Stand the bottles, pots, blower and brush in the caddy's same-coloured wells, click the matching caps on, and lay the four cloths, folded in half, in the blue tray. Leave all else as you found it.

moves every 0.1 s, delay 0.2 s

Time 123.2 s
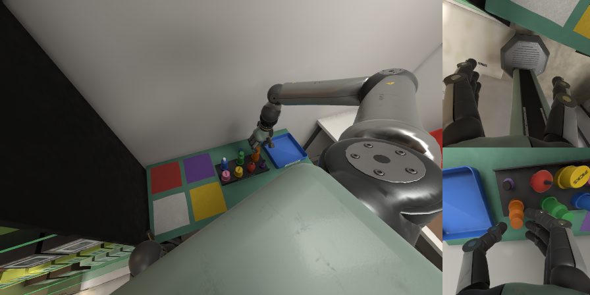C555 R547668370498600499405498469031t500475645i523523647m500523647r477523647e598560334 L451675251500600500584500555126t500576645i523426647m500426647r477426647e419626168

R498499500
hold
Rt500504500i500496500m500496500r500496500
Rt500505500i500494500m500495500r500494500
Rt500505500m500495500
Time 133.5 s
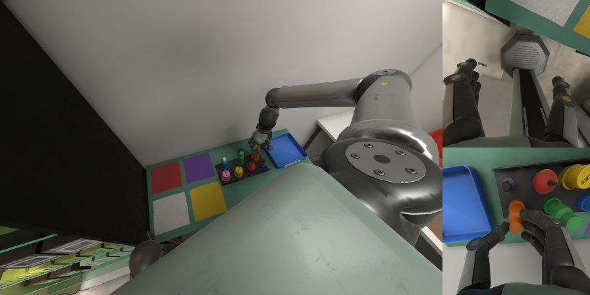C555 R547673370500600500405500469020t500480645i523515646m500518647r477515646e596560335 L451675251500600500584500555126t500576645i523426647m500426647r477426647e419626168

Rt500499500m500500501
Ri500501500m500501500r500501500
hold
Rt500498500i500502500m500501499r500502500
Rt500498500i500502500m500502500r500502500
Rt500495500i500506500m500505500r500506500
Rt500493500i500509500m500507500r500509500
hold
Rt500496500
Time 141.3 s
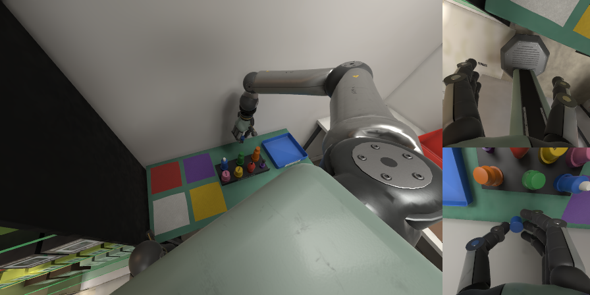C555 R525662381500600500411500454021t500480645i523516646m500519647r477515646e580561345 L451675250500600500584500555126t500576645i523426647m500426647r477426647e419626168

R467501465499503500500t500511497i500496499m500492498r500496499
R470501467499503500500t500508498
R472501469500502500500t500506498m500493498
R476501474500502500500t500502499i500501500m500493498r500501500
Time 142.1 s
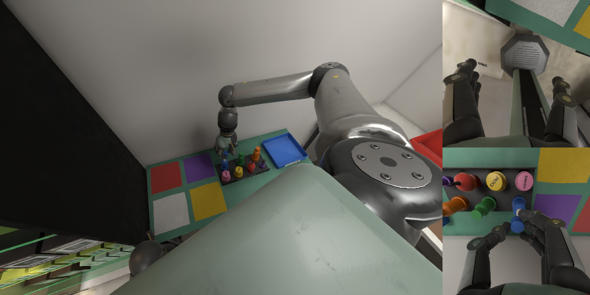C555 R503662356500600499408499461020t500482644i523513645m500519647r477512645e570564349 L452675251500600500584500555126t500576645i523426647m500426647r477426647e419626168

R499512499
R499507500m500496499
Rt500501499r500501500
Ri500501500m500497499
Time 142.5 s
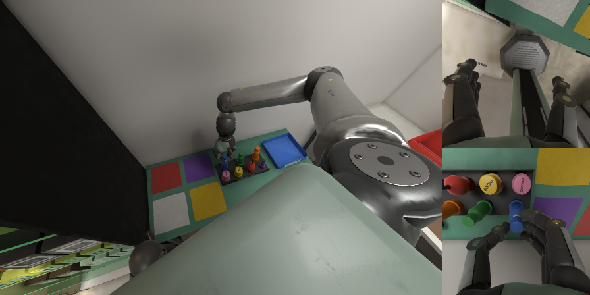C555 R502667354500600499408499461020t500481645i523515646m500519647r477514646e567566349 L452675251500600500584500555126t500576645i523426647m500426647r477426647e419626168

hold
Rt500503499i500499500m500495499
R498501502t500506498i500498499m500494498r500498499
R498502503t500508498i500497499m500493498r500497499
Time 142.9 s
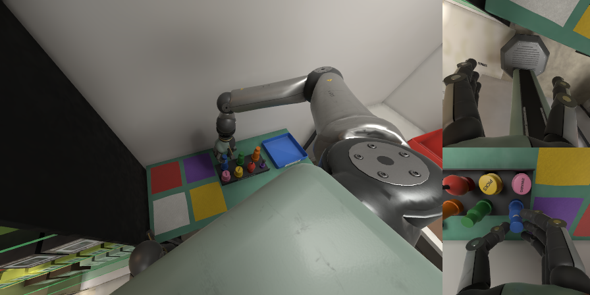C555 R502667354499600499408499461021t500480645i523515646m500519647r477515646e568567349 L452675251500600500584500555126t500576645i523426647m500426647r477426647e419626168

R498502502
R499503500
R499504500t500505499m500494499
R499504500t500503499i500501500r500501500
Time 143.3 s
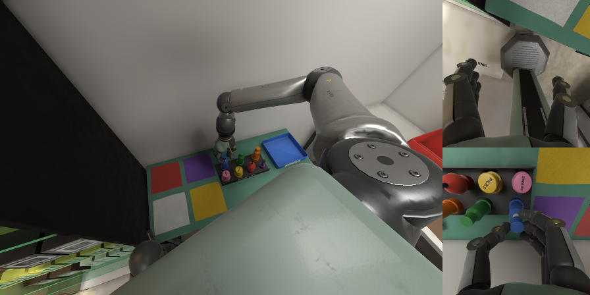C555 R502668355499600499408499461019t500482644i523513645m500519647r477512645e567567349 L452675251500600500584500555126t500576645i523426647m500426647r477426647e419626168

R498505500t500501500m500495499
R498506500i500502501r500502501
R498505501t500501500i500502501r500502501e502498500
R499504501t500501500m500496499
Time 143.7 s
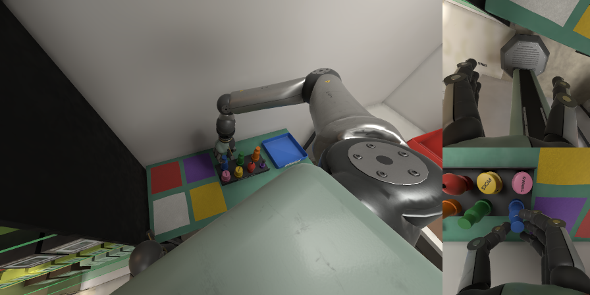C555 R502670355500600499408499461019t500482645i523513645m500520647r477512645e567568349 L452675251500600500584500555126t500576645i523426647m500426647r477426647e419626168

R499504500
R499505500t500501500i500501500m500497499r500501500
hold
hold
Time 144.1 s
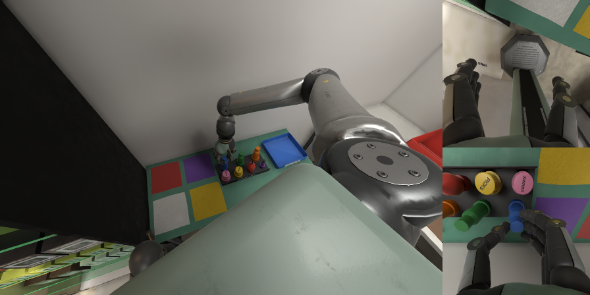C555 R502672355500600499408499461020t500481645i523515646m500519647r477514646e566568349 L452675251500600500584500555126t500576645i523426647m500426647r477426647e419626168

Rt500501499
hold
Rm500498499
Rt500501500m500499500
Rt500500501m500501500
Rt500499500i500501500r500501500
Rt500499500i500502500m500501500r500502500
Rt500498500m500501500
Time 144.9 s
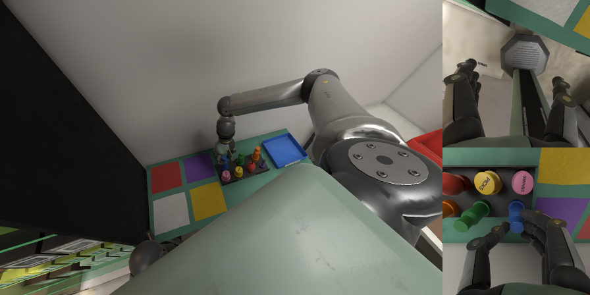C555 R502672355499600499408499461022t500480645i523516646m500520647r477515646e566568349 L452675251500600500584500555126t500576645i523426647m500426647r477426647e419626168

Rt500496500i500504500m500503500r500504500
Rt500494500i500506500m500505500r500507500
Rm500503499
Rt500497499
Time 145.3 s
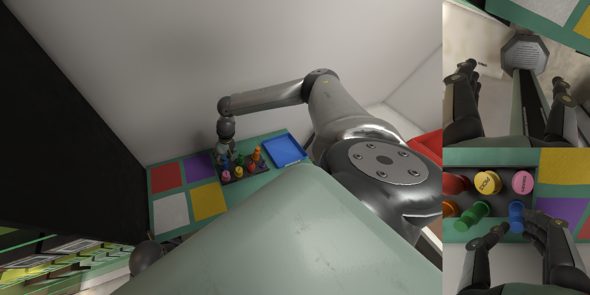C555 R502672355499600499408499461026t500478645i523518646m500521647r477518646e566568349 L452675251500600500584500555126t500576645i523426647m500426647r477426647e419626168

Ri500502500
hold
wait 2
R499494500
R499489500
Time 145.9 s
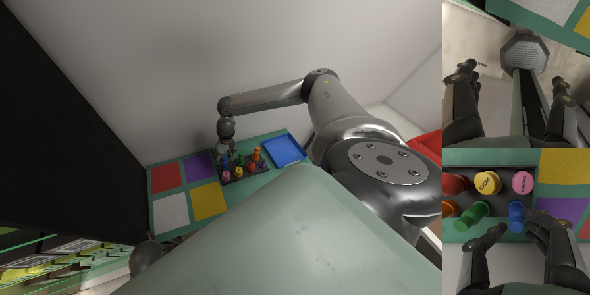C555 R502672355499600499408499461032t500474645i523523646m500524646r477523646e566568349 L452675251500600500584500555126t500576645i523426647m500426647r477426647e419626168

R498487499501501500500
R498489499501501499500
R498494499
hold
